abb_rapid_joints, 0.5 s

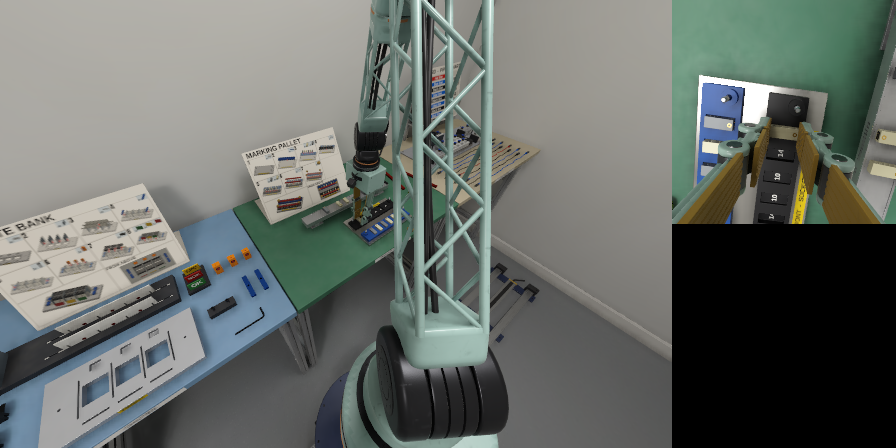R joints 32 35 125 0 20 55, 547 -329 52, 0 0 -100, 100 4 0, 33. Torso joints 146. Camera 46 162 717, 56 -41 -72, -59 -81 0
MoveAbsJ [32.5,35.3,125.0,0.1,19.8,54.9], vmax, fine, tool0;
g_MoveTo 32.8;
Set_torso [145.6];

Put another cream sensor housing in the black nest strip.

MoveAbsJ [32.4,35.4,125.0,0.1,19.7,55.0], vmax, fine, tool0;
g_MoveTo 45.1;
